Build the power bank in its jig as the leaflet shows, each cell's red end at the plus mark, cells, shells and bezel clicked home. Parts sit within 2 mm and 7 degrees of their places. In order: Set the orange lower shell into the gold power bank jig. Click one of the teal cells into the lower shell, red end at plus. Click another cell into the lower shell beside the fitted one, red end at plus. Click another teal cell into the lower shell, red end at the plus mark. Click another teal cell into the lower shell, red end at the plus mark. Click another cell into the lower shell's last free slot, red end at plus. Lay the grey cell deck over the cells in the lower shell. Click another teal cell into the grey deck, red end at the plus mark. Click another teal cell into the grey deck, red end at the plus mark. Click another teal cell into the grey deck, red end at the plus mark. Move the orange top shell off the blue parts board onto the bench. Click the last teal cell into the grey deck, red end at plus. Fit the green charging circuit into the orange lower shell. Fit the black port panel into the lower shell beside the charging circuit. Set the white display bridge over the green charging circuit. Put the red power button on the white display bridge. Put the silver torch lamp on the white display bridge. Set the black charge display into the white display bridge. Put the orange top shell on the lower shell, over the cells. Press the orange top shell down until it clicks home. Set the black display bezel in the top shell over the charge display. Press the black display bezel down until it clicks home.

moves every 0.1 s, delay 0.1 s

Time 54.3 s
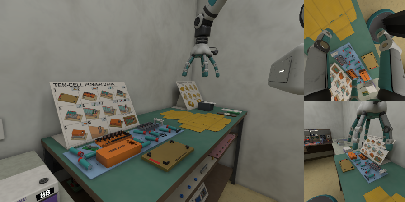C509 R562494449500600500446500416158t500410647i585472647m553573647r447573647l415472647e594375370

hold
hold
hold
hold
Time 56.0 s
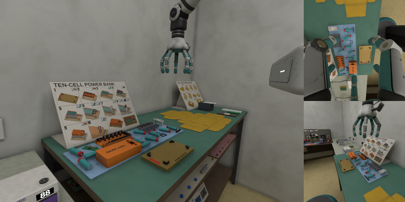C509 R525491436501600501494501400114t500431647i560480647m537551647r463551647l440480647e581377368

R454499483500481500500t500508500i496502500m497497500r502497500l504502500
R454499483499481500500t500509500i496501500m498498500r502497500l504501500
R455499483499481501500t500501500i493503499m496494499r505494499l507503499
R455499484500482501500t500515498i473509494m484477494r517477494l527509494
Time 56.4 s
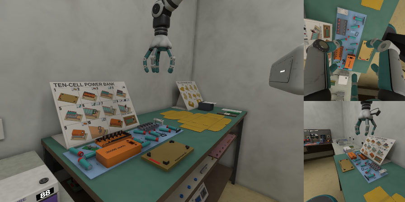C509 R505491428501600500522500403100t500441647i555482647m533547647r466547647l445482647e571381369

R455499483500482501500t500501500i499500500m501500500r500500499l501500500
R454500483500481501500t500501500i506498501m504505501r496505501l494498501
R455502483500481501500
R456507484500482501500
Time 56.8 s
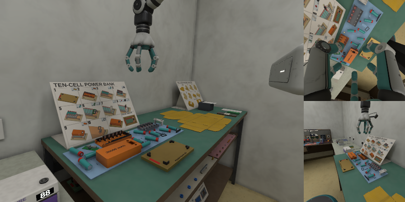C509 R482491420500600501551500414093t500444647i551483647m532543647r468544647l449483647e560387370

R458513485500483501500
R462522487500484501500
R467530488500486501500
R475538491500490501500
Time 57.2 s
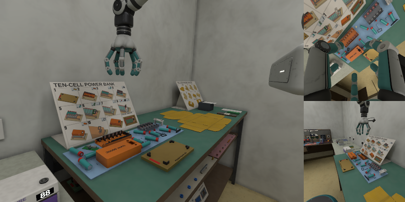C509 R465500414500600500570500429095t500444647i553483647m533545647r467545647l447483647e548397371

R483542494500493501500
R491541497500495500500
R495536498
R499527499500499501500
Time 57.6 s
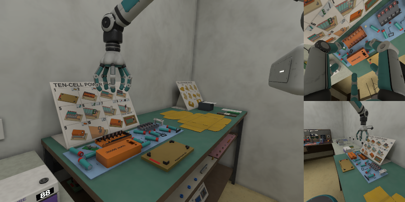C509 R459516412501600500576500435095t500444647i553483647m533545647r467545647l447483647e540408373

R501517499
R502507500
hold
hold
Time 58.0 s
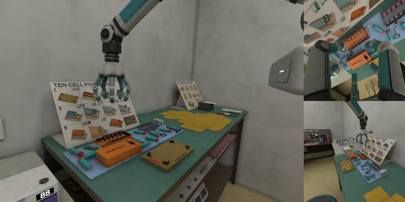C509 R459523412500600500576500435095t500444647i553483647m533545647r467545647l447483647e539409373

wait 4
R502498500
hold
hold
R502499501
hold
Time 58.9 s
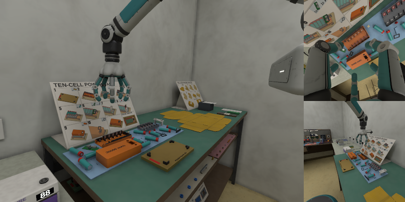C509 R459523412500600500576500435095t500444647i553483647m533545647r467545647l447483647e539409373

hold
R502502500e499505501
R501508500e499511500
R501515500e499518501
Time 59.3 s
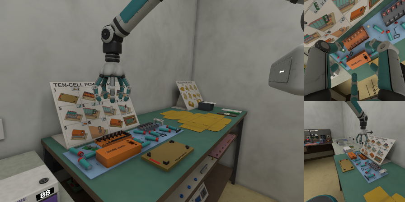C509 R459524412500600500576500435095t500444647i553483647m533545647r467545647l447483647e539411373

R501520500e499522501
R502525500e498525501
R502524500e498525501
R502523500e499524501
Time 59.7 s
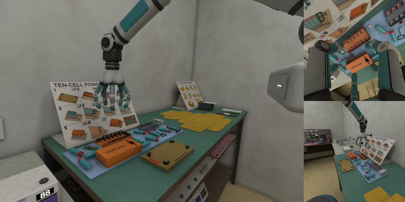C509 R459534412500600500576500435095t500444647i553483647m533545647r467545647l447483647e539421373

R501520500e499523501
R501520500e499523501
R501520500e499523501
R502520500e499523501
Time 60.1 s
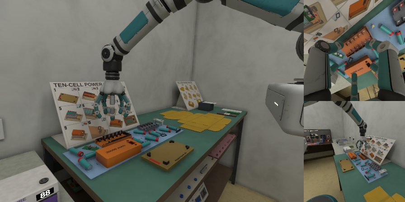C509 R459544412500600500576500435095t500444647i553483647m533545647r467545647l447483647e539430373

R502519501e500522501
R502519501e499522501
R501518500e499522501
R501519500e499522500
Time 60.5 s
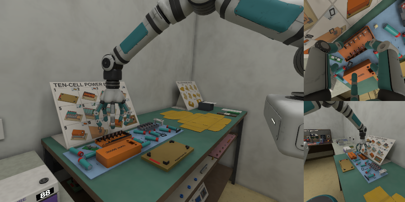C509 R459553412500600500576500435095t500444647i553483647m533545647r467545647l447483647e539439373

R501520500e499522501
R502518500e499521501
R501513500e501519500
R501506500e501513500
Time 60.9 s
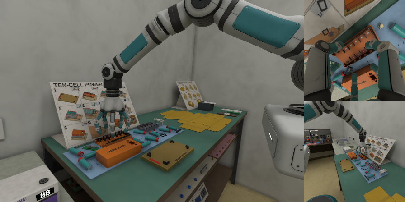C509 R459561412500600500576500435095t500444647i553483647m533545647r467545647l447483647e539447373

hold
hold
hold
hold
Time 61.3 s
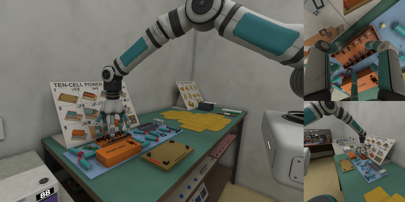C509 R459561412500600500576500435095t500444647i553483647m533545647r467545647l447483647e539448373

R501501500
R501507500
R500514500
R500517501
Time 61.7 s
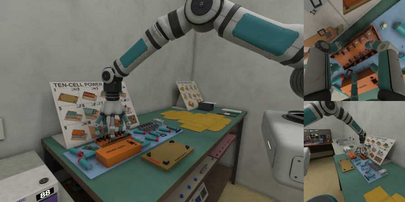C509 R459564412500600500576500435095t500444647i553483647m533545647r467545647l447483647e538450373

R501514500
R501507500
R501502500
hold
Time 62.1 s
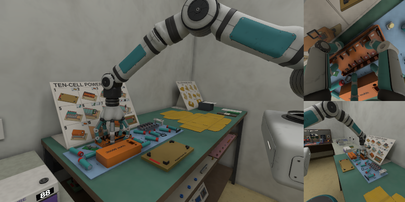C509 R458569412500600500576500435095t500444647i553483647m533545647r467545647l447483647e537452374

hold
Rt500504500i497501500m498497500r502497500l503501500
Rt500507500i493502500m496494500r504494500l507502500
Rt500510500i490503500m494492500r506492500l510503500
Rt500501500i498501500m499499500r501499500l502501500
Rt500502499i496501499m498497499r502497499l503501499
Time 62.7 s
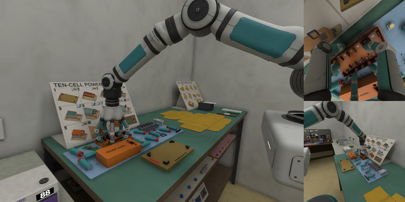C509 R458569412500600500576500435084t500449647i548485647m529540647r471541647l454485646e537452374

hold
Rt500507499i493502499m496494499r504494499l506502499
Rm497495499
Ri495501499
Rr503495499l501500500
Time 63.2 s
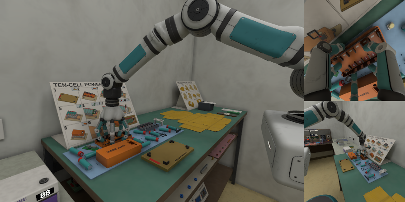C509 R458569412500600500576500435082t500449647i546486646m528539646r471540647l459487646e537452374

Ri496500499
R502493500
R502484500500501500500
R506474499500508500500i497499500
R515468496500519500500
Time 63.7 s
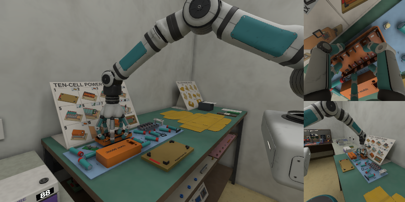C509 R459563412500600501573500431082t500449647i545486646m528539646r471539646l459486646e539448373

R523472493500530500500
R528486491500538500500i498501500r502494499
R531497490499543500500
R531499491499544500500
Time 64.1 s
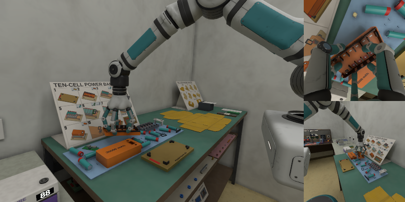C509 R472556408500600500520500402080t500450647i542486646m527537646r472540646l459486646e547437370

R531499491500544500500
R532499490500544499500
R532499490500544499500
R531499491500544500500
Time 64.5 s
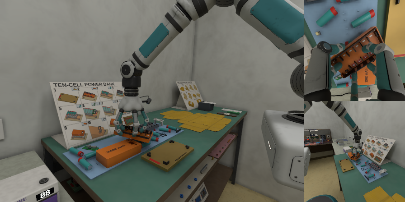C509 R485556403500600501456501410080t500450647i542486646m527537646r472540646l459486646e554430367

R531499490499544500500
R532499490499544500500
R532499490500544499500
R532499490500544499500
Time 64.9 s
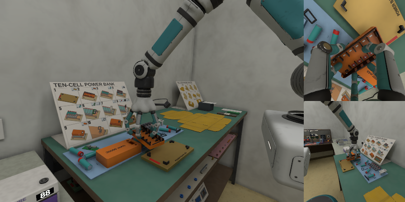C509 R496556400500600500415500448080t500450647i542486646m527537646r472540646l459486646e562423364

R531499490500545500500m500498500r501494499l501500500
R531499491500545500500
R532499490499544500500
R532499490499544500500
